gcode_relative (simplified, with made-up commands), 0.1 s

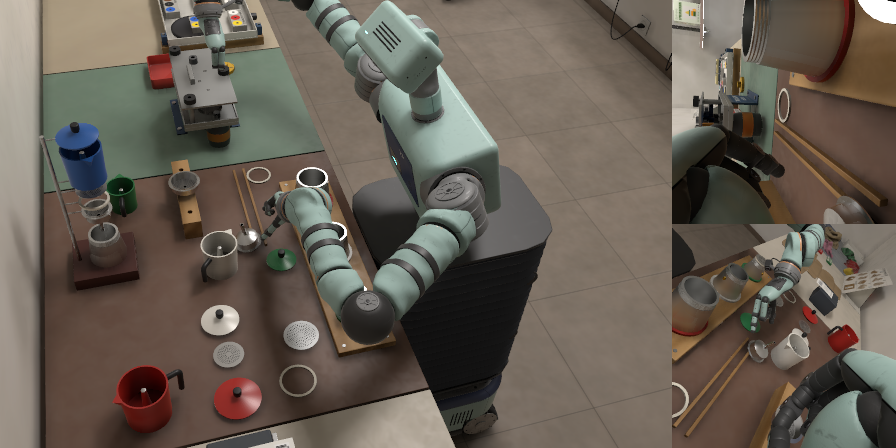R 470 -332 257, 0 0 -100, 9 100 0, 0, tips 14 33 90, 16 42 91, 5 37 58. L 442 5 75, 55 -19 -81, 26 96 -6, 50, tips 13 4 105, 13 -82 106, 5 -36 62. Base. Camera 655 1101 1177, -23 -67 -70, -96 28 4

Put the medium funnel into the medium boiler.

T2 G91 G1 X0.0 Y0.0 Z0.0 A0.0 B0.0 C0.0 S50.7
